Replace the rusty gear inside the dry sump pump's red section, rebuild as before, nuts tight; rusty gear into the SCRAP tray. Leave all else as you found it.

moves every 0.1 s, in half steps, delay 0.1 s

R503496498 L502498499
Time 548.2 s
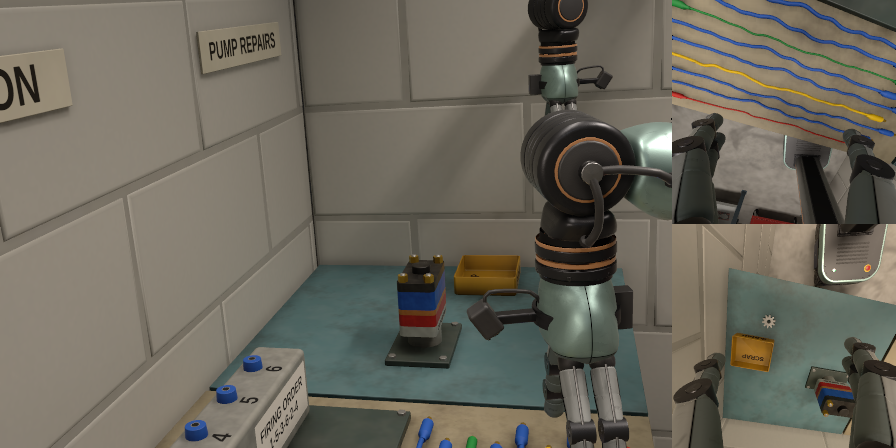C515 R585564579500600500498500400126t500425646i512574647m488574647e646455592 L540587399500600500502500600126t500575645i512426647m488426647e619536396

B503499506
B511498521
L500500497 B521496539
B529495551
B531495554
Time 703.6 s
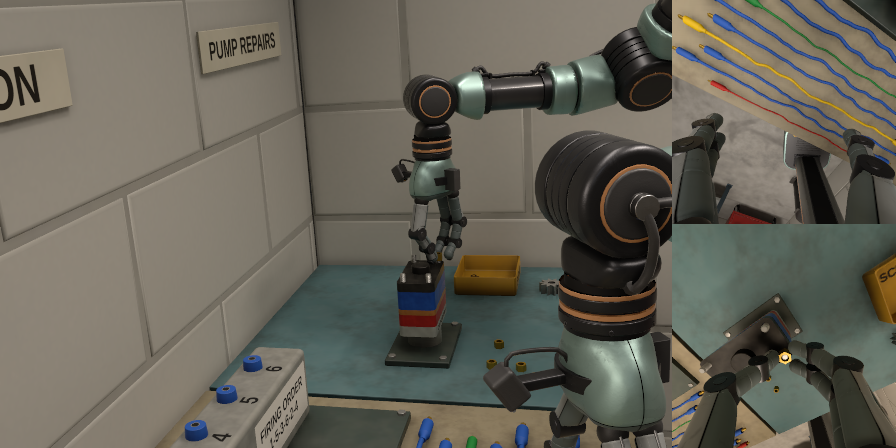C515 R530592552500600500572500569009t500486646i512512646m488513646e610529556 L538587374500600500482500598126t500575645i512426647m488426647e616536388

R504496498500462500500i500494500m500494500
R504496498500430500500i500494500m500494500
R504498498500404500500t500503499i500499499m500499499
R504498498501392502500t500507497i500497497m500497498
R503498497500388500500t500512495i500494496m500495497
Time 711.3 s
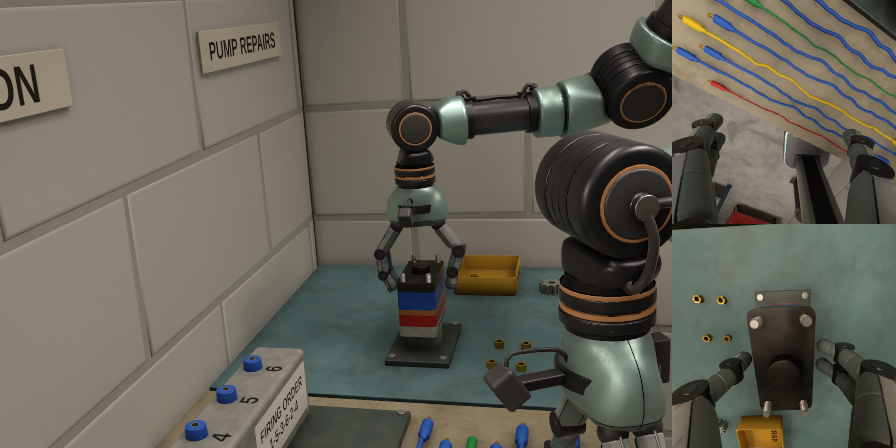C515 R523602542501600500403501526071t500455646i512544647m488543646e602533542 L538587374500600500482500598126t500575645i512426647m488426647e616536388

R502528499
R502512499
hold
hold
hold
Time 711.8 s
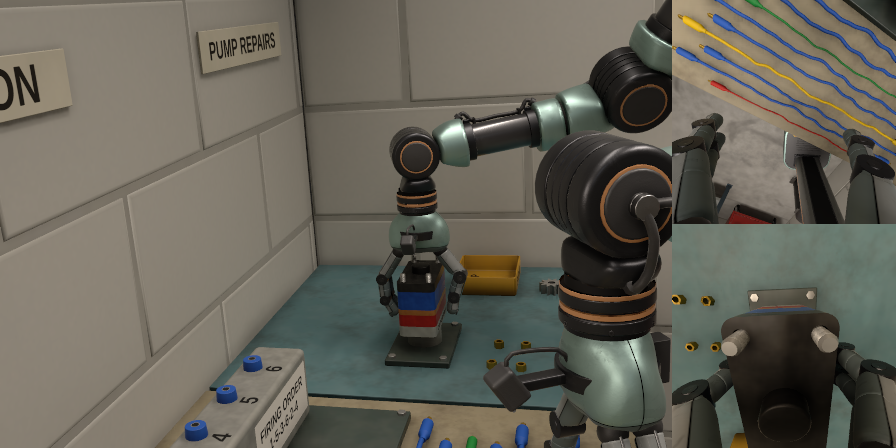C515 R523610542500600500403500526071t500455646i512544647m488543646e601534539 L538587374500600500482500598126t500575645i512426647m488426647e616536388

Rt500505500i500495500m500495500
hold
Rt500505500i500495500m500495500
Rt500505500i500495500m500495500
Rt500505500i500495500m500495500
Rt500505500i500495500m500495500
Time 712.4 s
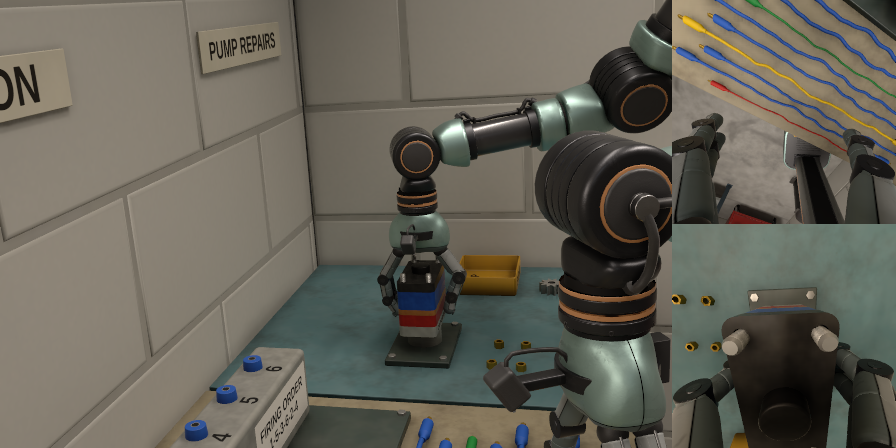C515 R523610542500600500403500526060t500461646i512538647m488538646e601534540 L538587374500600500482500598126t500575645i512426647m488426647e616536388

Rt500505500i500495500m500495500
Rt500501500i500499500m500500501
Rt500515496i500489498m500489498
Rt500530490i500477494m500477494
Rt500540482i500468489m500468489
Rt500539483i500468490m500469490
Rt500540483i500467490m500467490
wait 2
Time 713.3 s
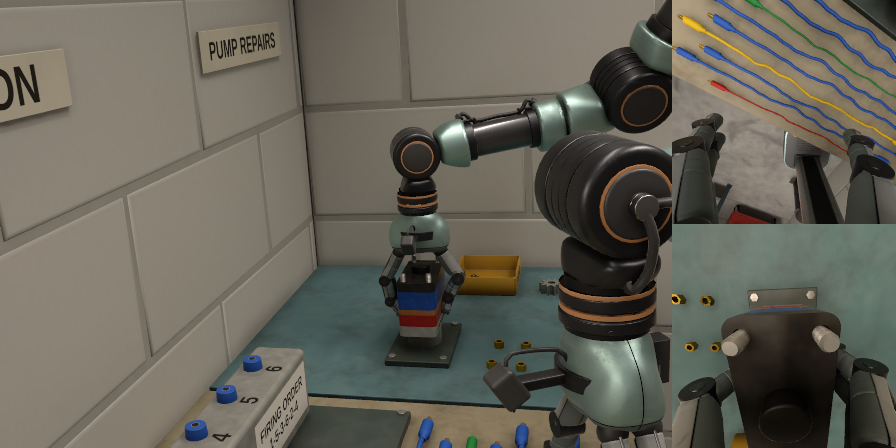C515 R523610542500600500403500526049t500467645i512533646m488533646e601534539 L538587374500600500482500598126t500575645i512426647m488426647e616536388

hold
hold
R500494500
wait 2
R500488500
R500482500
R500474500
R502464499
R502450499
R502438499
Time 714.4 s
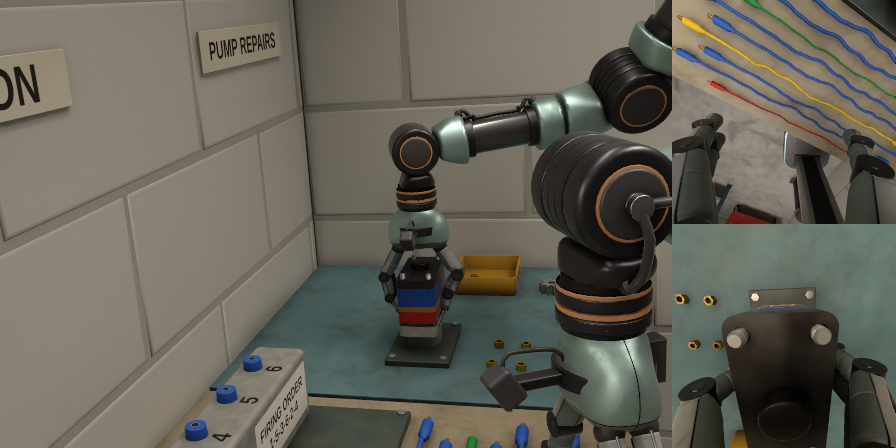C515 R523608542500600500404500526049t500467645i512533647m488533647e602534541 L537587374501600500482500598126t500575645i512426647m488426647e616536388

R502422499
R500420500
R501426497
R502430499
R510438502500502500500
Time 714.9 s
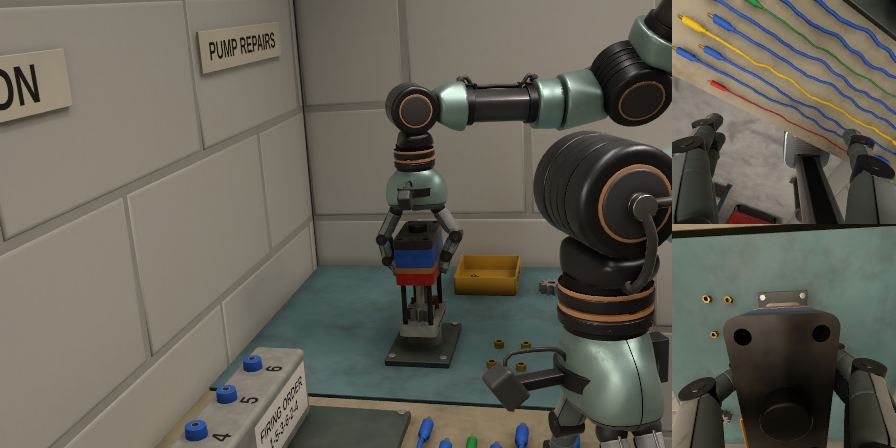C515 R523592542500600500404500526049t500467645i512533647m488533647e603532546 L538587374500600500482500598126t500575645i512426647m488426647e616536388

R522450506500508500500
R541468513500512500500
R557484521500518500500
R576500528500526500500
R589514535500532500500
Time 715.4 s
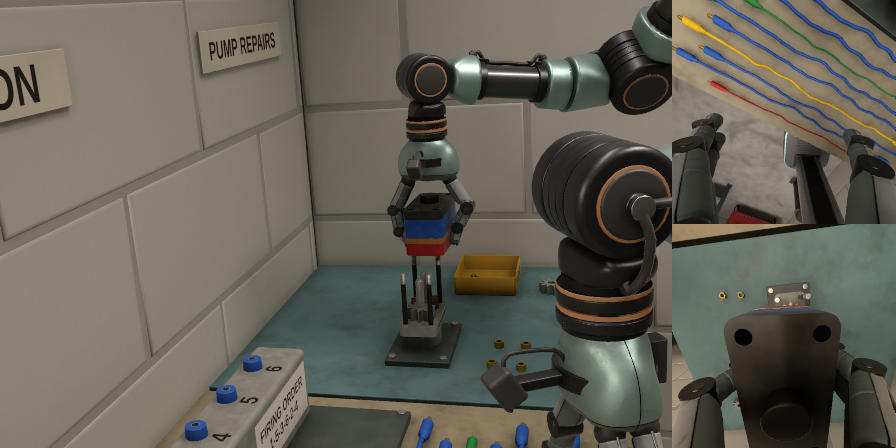C515 R530584546500600500406500535049t500467645i512534647m488533647e609529555 L538587374500600500482500598126t500575645i512426647m488426647e616536388

R589532535500534500500
R586548532500536500500
R575560526500534500500
R565568524500532500500
R557572521500530500500
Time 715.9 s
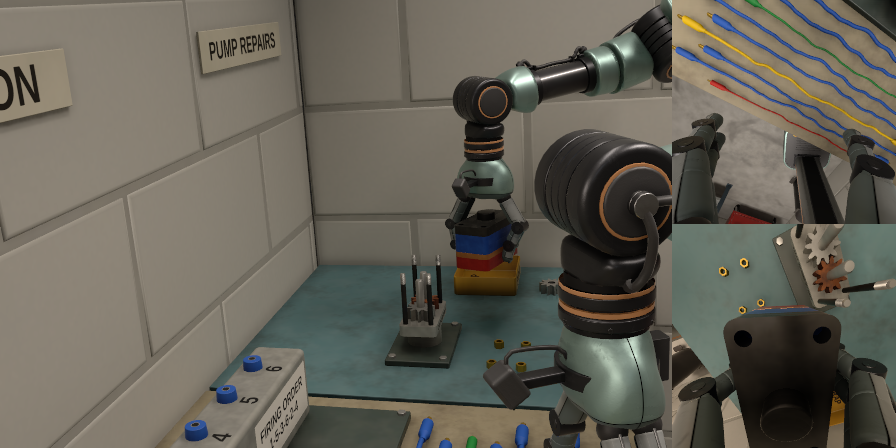C515 R552596555500600500422500562049t500467645i512534647m488533647e628521571 L538587374500600500482500598126t500575645i512426647m488426647e616536388

R549568518500524500500
R535564511502516499500
R519558505503508501500
R508542499501504502500
R504522498
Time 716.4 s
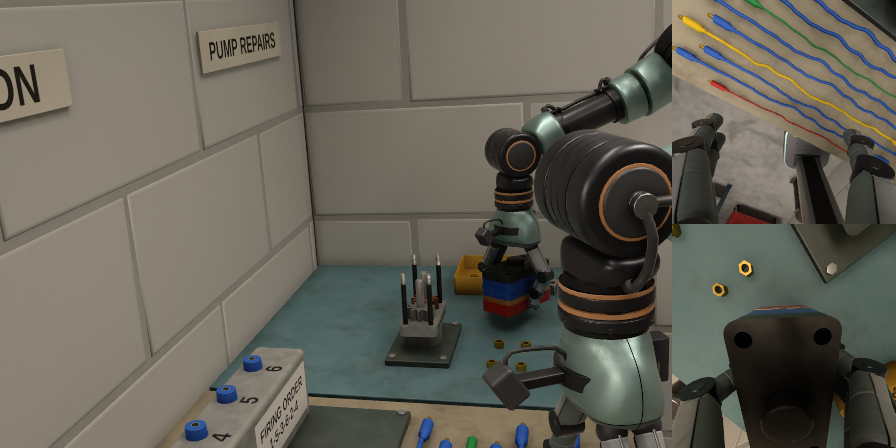C515 R562618559500600500435500576049t500467645i512534647m488533647e635527565 L538587374500600500482500598126t500575645i512426647m488426647e616536388

R501512497
R501504497
R504496498
hold
hold
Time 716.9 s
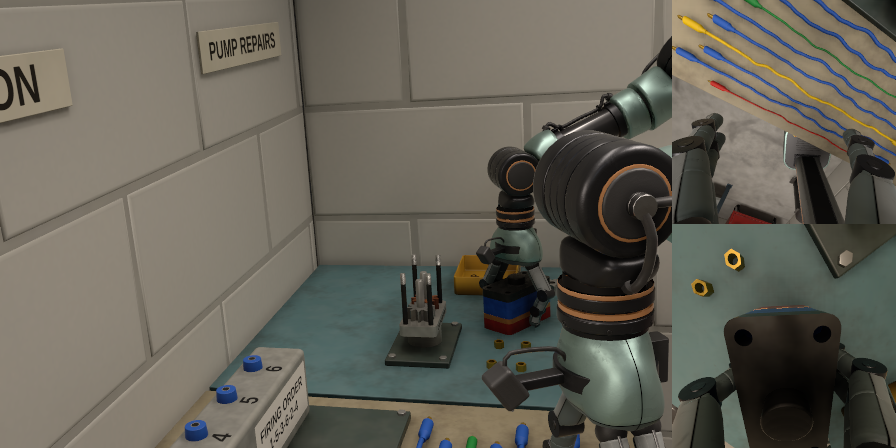C515 R562623559500600500436500576049t500467645i512534647m488533647e634530561 L538587374500600500482500598126t500575645i512426647m488426647e616536388

Rt500539483m500467488
R504498498t500531489i500474492m500474492
Rt500511498i500491499m500491499
R504498498500498500500t500499500i500501500m500501500
Rt500498499i500502500m500502500
R502498499499500498500t500498499i500504500m500504500
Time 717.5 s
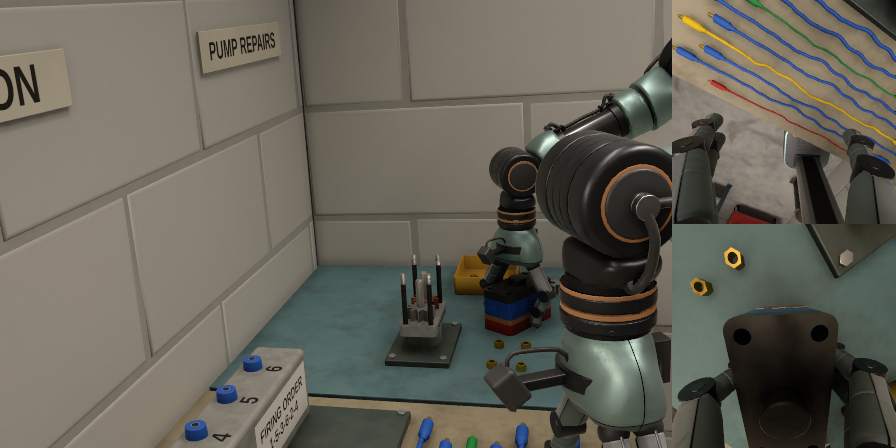C515 R562623559499600501435499576052t500465645i512534647m488534647e635530561 L538587374500600500482500598126t500575645i512426647m488426647e616536388

Rt500497500i500504500m500504500
R502496499t500491501i500510500m500509500
R502486499i500511500
R502472499i500506500
R502450499500502500500t500498500i500501500m500502500
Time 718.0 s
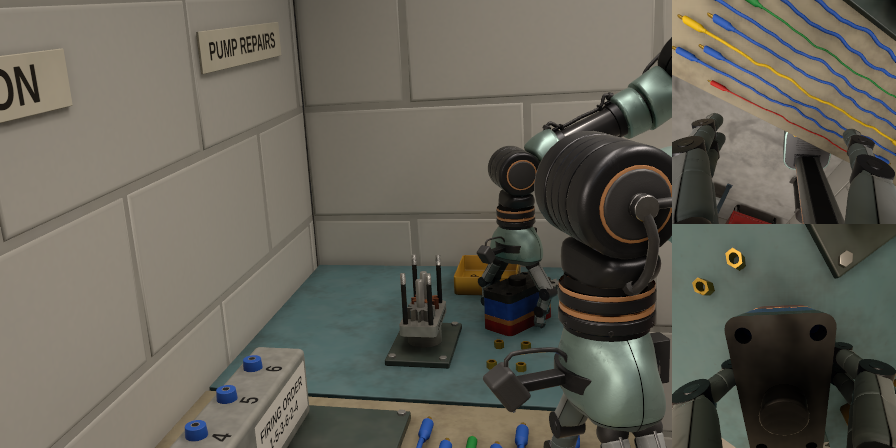C515 R562622559500600500435500576069t500457646i512543647m488542647e634529561 L538587374500600500482500598126t500575645i512426647m488426647e616536388

R504430498
R502420499i500499500
R502418499
R498422496498498501500
R492428492498494501500
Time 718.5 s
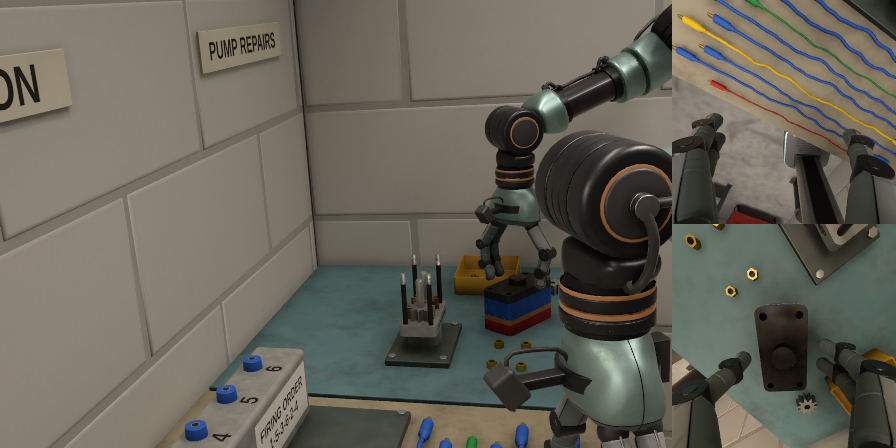C515 R562605559500600501436499577073t500455646i512545647m488544647e635517574 L538587374500600500482500598126t500575645i512426647m488426647e616536388

R475442487499486498500
R454448481499478498500
R432456469500468500500
R416464462500460500500
R403478457500458500500
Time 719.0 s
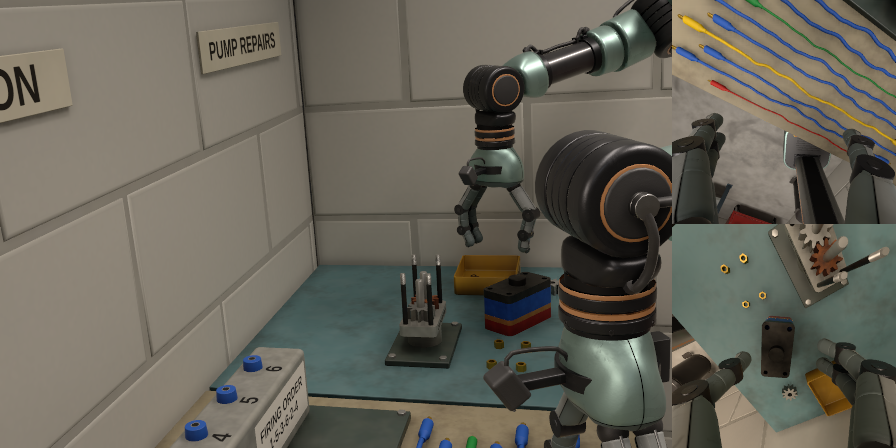C515 R552590555500600500424500565073t500455646i512545647m488544647e628515576 L538587374500600500482500598126t500575645i512426647m488426647e616536388

R397488453501456502500
R407494456503460501500
R425496463502468499500
R449498474500478500500
R470498487501486502500
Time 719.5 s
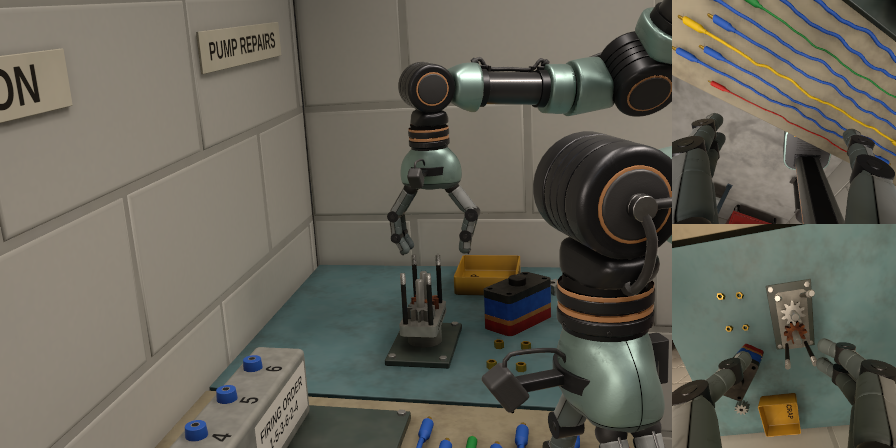C515 R527587544501600500406501533073t500455646i512545647m488544647e606531551 L538587374500600500482500598126t500575645i512426647m488426647e616536388

R487496495501492502500
hold
hold
hold
hold
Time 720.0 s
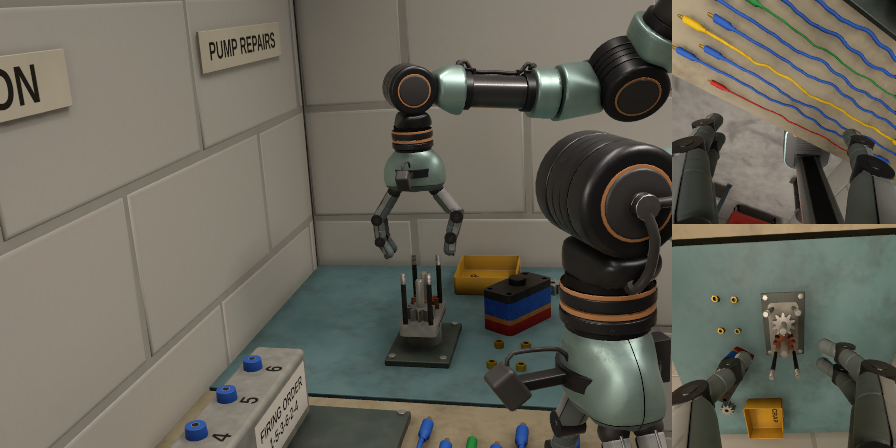C515 R522587542500600500403501526073t500455646i512545647m488544647e602531547 L538587374500600500482500598126t500575645i512426647m488426647e616536388

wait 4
R504500500
hold
hold
hold
R506508504501504502500t500505500i500495500m500495500
R509524511501510502500
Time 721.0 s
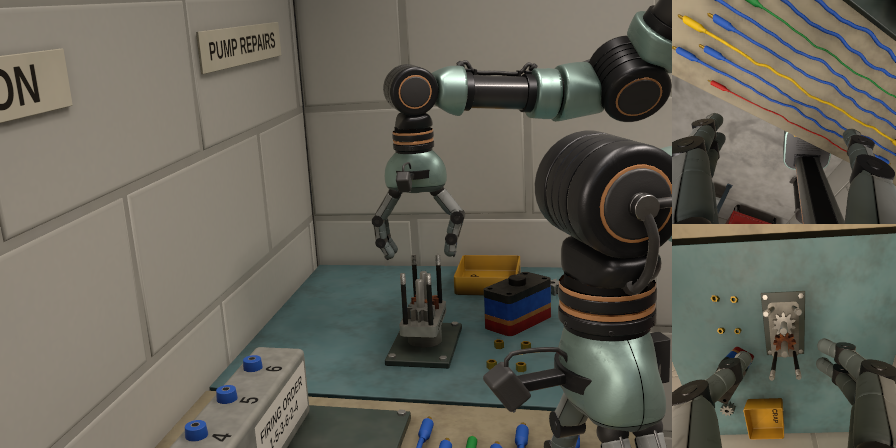C515 R523587542500600500403500526073t500455646i512545647m488544647e602531547 L538587374500600500482500598126t500575645i512426647m488426647e616536388

R510548513500510500500t500505500i500495500m500495500
R506564508500506500500t500505500i500495500m500495500
R503572503t500502500i500498500m500498500
R502566499t500506499i500495499m500495499
R504550498t500502500i500498500m500498500
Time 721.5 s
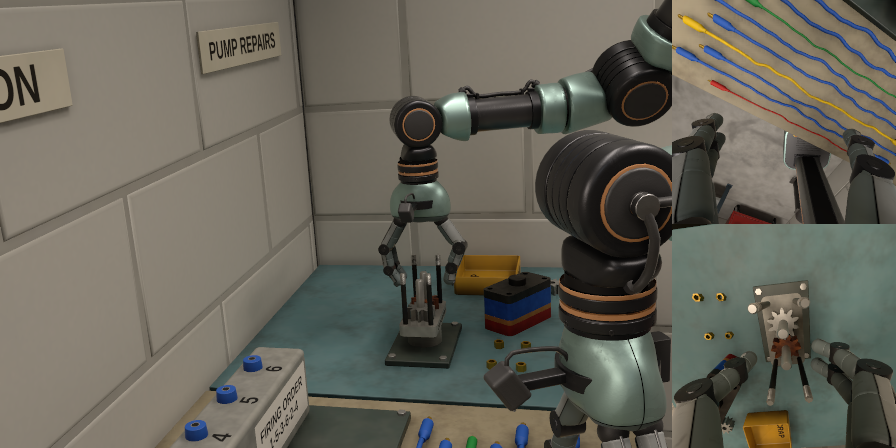C515 R524601545500600500405500532059t500462646i512538647m488538647e603533545 L538587374500600500482500598126t500575645i512426647m488426647e616536388

R504530498t500507499i500495499m500495499
R504514498t500499500i500500501m500501500
Ri500501500
hold
hold
